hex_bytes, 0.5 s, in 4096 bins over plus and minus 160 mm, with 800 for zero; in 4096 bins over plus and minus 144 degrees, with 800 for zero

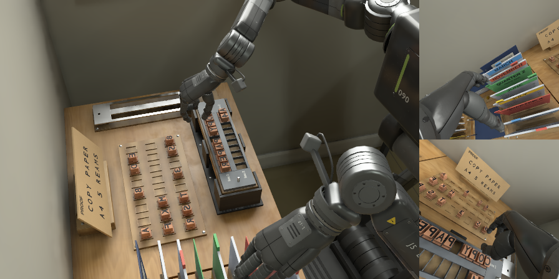R -31 897 870, 1 100 0, -97 0 -23, 15, tips 15 26 124, 15 68 125, 6 44 70, -10 39 64, -21 39 59. L 105 691 343, 0 100 0, 93 -1 37, 96, tips 15 12 123, 21 -106 124, 4 -106 125, -13 -107 122, -28 -104 102. Base. Camera 1015, 0 75 66, 100 -1 0

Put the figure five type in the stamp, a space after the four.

89CB19A978007FF7F9D998008008008008008008027FD81B80280C8198008008008007FE801800800800000800800800800800800800800800800800800800800800800800800
